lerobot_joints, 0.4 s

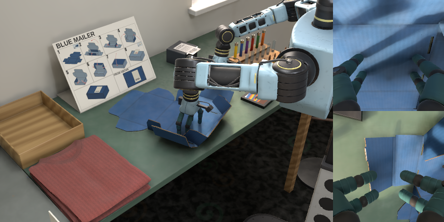R joints 69 57 -92 98 85 -65 -51, 457 -224 868, -1 21 -98, -3 98 21, 33, tips 19 -25 110, 19 25 109, -19 25 110, -19 -24 109. L joints 84 12 -120 81 88 -58 -19, 449 35 816, 0 0 -100, 0 100 0, 87, tips 19 51 131, 19 -53 132, -19 -52 131, -19 51 131. Torso joints 756. Base. Camera -128 1197 1807, 41 -70 -58, -86 -51 0
{"right_j1.pos": 68.7, "right_j2.pos": 56.5, "right_j3.pos": -91.6, "right_j4.pos": 98.2, "right_j5.pos": 84.7, "right_j6.pos": -65.0, "right_j7.pos": -51.1, "right_grip.pos": 30, "right_thumb_x.pos": 18.6, "right_thumb_y.pos": -24.6, "right_thumb_z.pos": 109.5, "right_index_x.pos": 18.6, "right_index_y.pos": 25.1, "right_index_z.pos": 109.5, "right_middle_x.pos": -18.6, "right_middle_y.pos": 25.2, "right_middle_z.pos": 109.6, "right_ring_x.pos": -18.6, "right_ring_y.pos": -24.3, "right_ring_z.pos": 109.1, "left_j1.pos": 83.5, "left_j2.pos": 12.0, "left_j3.pos": -120.4, "left_j4.pos": 80.8, "left_j5.pos": 88.3, "left_j6.pos": -57.7, "left_j7.pos": -18.7, "left_grip.pos": 78, "left_thumb_x.pos": 18.7, "left_thumb_y.pos": 50.5, "left_thumb_z.pos": 131.5, "left_index_x.pos": 18.6, "left_index_y.pos": -52.7, "left_index_z.pos": 131.6, "left_middle_x.pos": -18.6, "left_middle_y.pos": -51.9, "left_middle_z.pos": 131.5, "left_ring_x.pos": -18.6, "left_ring_y.pos": 51.4, "left_ring_z.pos": 130.6, "t1.pos": 756.3, "forward.pos": 0.0, "left.pos": 0.0, "turn_left.pos": 0.0}

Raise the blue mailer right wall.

{"right_j1.pos": 62.8, "right_j2.pos": 52.0, "right_j3.pos": -93.7, "right_j4.pos": 89.6, "right_j5.pos": 82.7, "right_j6.pos": -58.1, "right_j7.pos": -54.6, "right_grip.pos": 30, "right_thumb_x.pos": 18.6, "right_thumb_y.pos": -24.4, "right_thumb_z.pos": 109.6, "right_index_x.pos": 18.6, "right_index_y.pos": 25.3, "right_index_z.pos": 109.6, "right_middle_x.pos": -18.6, "right_middle_y.pos": 25.3, "right_middle_z.pos": 109.8, "right_ring_x.pos": -18.6, "right_ring_y.pos": -24.9, "right_ring_z.pos": 109.4, "left_j1.pos": 82.2, "left_j2.pos": 11.7, "left_j3.pos": -121.1, "left_j4.pos": 79.6, "left_j5.pos": 87.8, "left_j6.pos": -56.6, "left_j7.pos": -18.7, "left_grip.pos": 82, "left_thumb_x.pos": 18.7, "left_thumb_y.pos": 53.5, "left_thumb_z.pos": 131.5, "left_index_x.pos": 18.6, "left_index_y.pos": -55.3, "left_index_z.pos": 131.2, "left_middle_x.pos": -18.6, "left_middle_y.pos": -56.3, "left_middle_z.pos": 131.2, "left_ring_x.pos": -18.6, "left_ring_y.pos": 50.7, "left_ring_z.pos": 130.6, "t1.pos": 755.5, "forward.pos": 0.0, "left.pos": -0.2, "turn_left.pos": 0.0}
